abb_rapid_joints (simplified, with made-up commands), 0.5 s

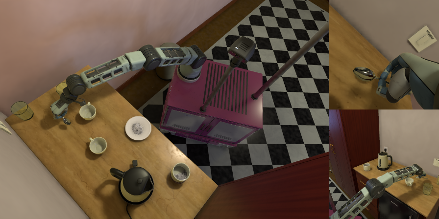R joints -46 56 -4 37 15 39 -20, 916 639 65, 15 15 -98, 53 82 21, 0, tips 15 30 91, 17 42 92, 5 37 56, -8 35 50, -18 34 45. Camera 421 997 1151, -3 -45 -89, -97 -20 13
MoveAbsJ [-46.4,55.8,-3.7,36.6,15.3,39.4,-19.8], v10, fine, tool0;
g_MoveTo 0.0;
Set_thumb [14.7,30.1,91.0];
Set_index [16.5,42.3,91.9];
Set_middle [5.5,36.8,56.1];
Set_ring [-8.2,35.0,50.0];
Set_little [-18.3,34.3,45.2];

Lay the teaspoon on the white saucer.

MoveAbsJ [-50.8,43.0,-7.2,53.1,17.2,39.5,-17.2], v200, fine, tool0;
Set_thumb [14.7,33.8,89.4];
Set_index [17.0,38.5,89.6];
Set_middle [5.5,36.9,56.7];
Set_ring [-8.2,35.0,49.9];
Set_little [-18.1,34.2,45.4];
